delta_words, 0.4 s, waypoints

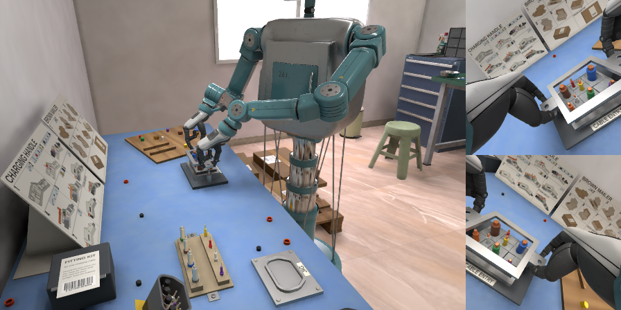R -156 470 1198, 6 98 -16, -94 0 -34, 12, tips 15 28 124, 15 64 125, 7 45 63. L -94 471 1027, -6 98 17, 94 0 34, 12, tips 15 -28 124, 15 -64 125, 7 -45 62. Base. Camera 554, -1 39 92, 100 2 0

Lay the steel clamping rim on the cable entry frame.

R down 12 close 12t501516495i503484495m500500500 L down 12 tipaway 0 close 12t501485495i502515495m500500500
